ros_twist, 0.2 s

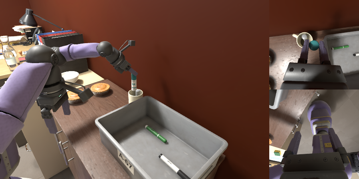R 324 53 243, 0 0 -100, 0 -100 0, 68. L 492 425 234, 61 36 -70, 51 -86 1, 24. Camera 571 -279 542, -9 86 -50, 99 10 -1

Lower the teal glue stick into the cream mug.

right_twist: {linear: {x: 0.000, y: 0.000, z: 0.000}, angular: {x: 0.00, y: 0.00, z: 0.00}}
right_gripper: {position: 0.068}
left_twist: {linear: {x: -0.025, y: 0.099, z: -0.037}, angular: {x: -0.03, y: 0.00, z: 0.24}}
left_gripper: {position: 0.018}
